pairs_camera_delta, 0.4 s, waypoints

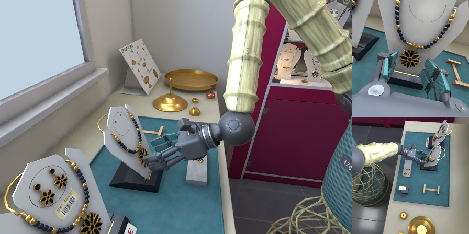R -57 104 544, -88 34 32, 13 -48 87, 64. Base. Camera 457, 4 -87 -50

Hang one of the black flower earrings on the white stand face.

position x=+40 y=-12 z=+4 rotation rx=-1.8 ry=+7.6 rz=-13.3 grip=-48 | base forward=+0 left=+0 turn_left=+0.0
